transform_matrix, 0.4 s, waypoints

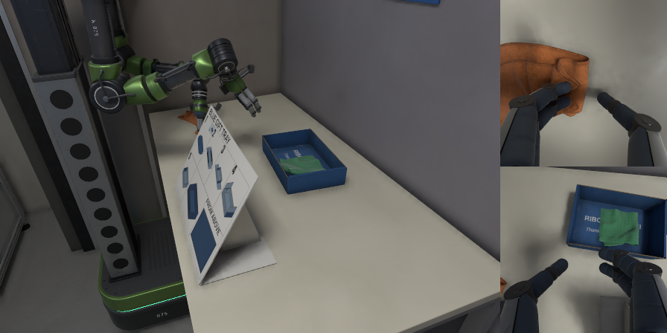R 462 -224 201, 50 0 -87, 16 -98 9, 42, tips 0 -30 145, 12 29 147, -12 29 146. L 331 34 24, 6 13 -99, -39 -91 -14, 36, tips 0 28 145, 12 -26 147, -12 -25 147. Base. Camera 156 -1223 625, 24 81 -53, 95 -30 -4
right matrix: 0.854 0.156 0.497 0.462 0.178 -0.984 0.003 -0.224 0.489 0.086 -0.868 0.201; gripper: 0.042; thumb: 0.000 -0.030 0.145; index: 0.012 0.029 0.147; middle: -0.012 0.029 0.146
left matrix: 0.918 -0.392 0.055 0.331 -0.396 -0.909 0.131 0.034 -0.001 -0.142 -0.990 0.024; gripper: 0.036; thumb: 0.000 0.028 0.145; index: 0.012 -0.026 0.147; middle: -0.012 -0.025 0.147
base: 0.000 0.000 0.000

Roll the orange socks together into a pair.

right matrix: 0.854 0.156 0.497 0.462 0.178 -0.984 0.003 -0.224 0.490 0.086 -0.868 0.201; gripper: 0.043; thumb: 0.000 -0.031 0.146; middle: -0.012 0.030 0.147
left matrix: 0.918 -0.386 0.087 0.332 -0.395 -0.894 0.209 0.039 -0.003 -0.226 -0.974 0.022; gripper: 0.023; thumb: 0.000 0.021 0.145; index: 0.012 -0.018 0.147; middle: -0.012 -0.019 0.147
